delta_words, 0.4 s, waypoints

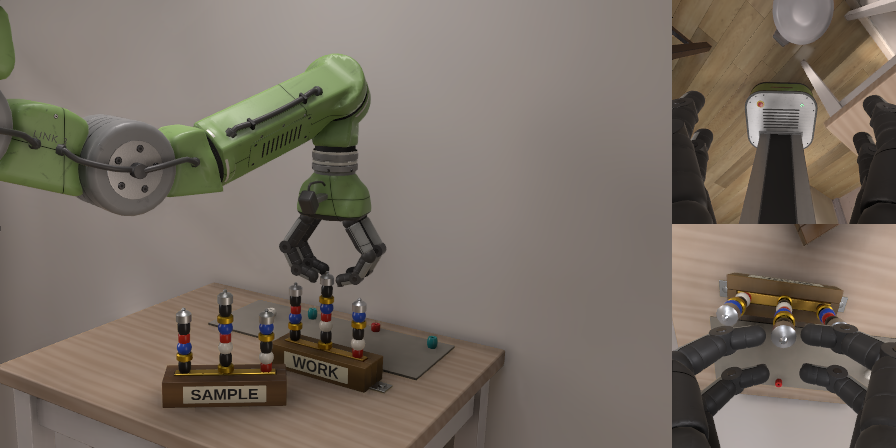R 3 309 962, 0 100 -1, -93 1 38, 25, tips 18 -21 131, 18 20 130, -18 20 131, -18 -20 131. L -562 266 1033, 0 100 0, 98 0 18, 126, tips 18 74 147, 18 -74 147, -18 -74 147, -18 74 147. Base. Camera 1253, 1 23 97, 100 -3 0

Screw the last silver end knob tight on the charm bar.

R left 15 near 1 ccw 51 tipleft 1 close 1t500499500i500500501m500500500r500500500 B500500500
